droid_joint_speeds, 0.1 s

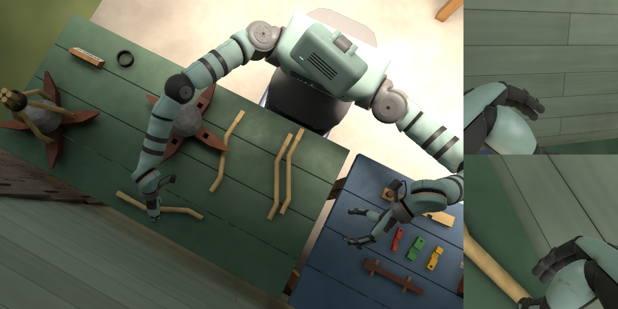R joints 114 54 -123 51 -41 39 141, 752 -291 46, 0 0 -100, 91 42 0, 30, tips 13 18 104, 17 61 106, 3 61 105. L joints 74 94 -13 113 116 -73 96, 536 237 377, 25 -71 -66, -97 -21 -14, 58, tips 13 -4 105, 17 -75 105, 3 -75 105. Torso joints 122. Base. Camera 660 -41 1370, -15 -8 -99, -46 89 -1

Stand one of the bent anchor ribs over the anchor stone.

[-0.10, -0.04, 0.04, -0.04, 0.02, -0.06, -0.02, 0.62, 0.000, 0.000, 0.000, 0.000, 0.000, 0.000, 0.000, 0.000, 0.000, 0.00, 0.00, 0.00, 0.00, 0.00, 0.00, 0.00, 0.29, 0.000, 0.000, 0.000, 0.000, 0.000, 0.000, 0.000, 0.000, 0.000, 0.000, 0.000, 0.000, 0.00]
